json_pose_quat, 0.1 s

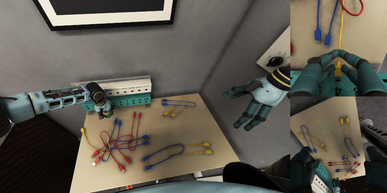R 283 -370 1120, 6 16 -98, -94 34 0, 112, tips 19 -66 131, 19 66 131, -19 66 131, -19 -66 131. L 508 158 859, 6 0 -100, 0 100 0, 0, tips 19 4 131, 19 -5 133, -19 -13 131, -19 12 130. Base. Camera 128 -14 1450, 63 -11 -77, -17 -99 0
{"right": {"position": [0.283, -0.370, 1.120], "rotation": [0.071, -0.571, 0.816, 0.050], "gripper": 0.112, "thumb": [0.019, -0.066, 0.131], "index": [0.019, 0.066, 0.131], "middle": [-0.019, 0.066, 0.131], "ring": [-0.019, -0.066, 0.131]}, "left": {"position": [0.508, 0.158, 0.859], "rotation": [0.029, -0.002, 1.000, 0.000], "gripper": 0.000, "thumb": [0.019, 0.004, 0.131], "index": [0.019, -0.005, 0.133], "middle": [-0.019, -0.013, 0.131], "ring": [-0.019, 0.012, 0.130]}, "base": [0.000, 0.000, 0.000]}

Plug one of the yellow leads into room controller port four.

{"left": {"position": [0.515, 0.158, 0.859], "rotation": [0.028, -0.006, 1.000, 0.000], "thumb": [0.019, -0.024, 0.112], "index": [0.019, 0.037, 0.097], "middle": [-0.019, 0.026, 0.103], "ring": [-0.019, -0.026, 0.104]}}
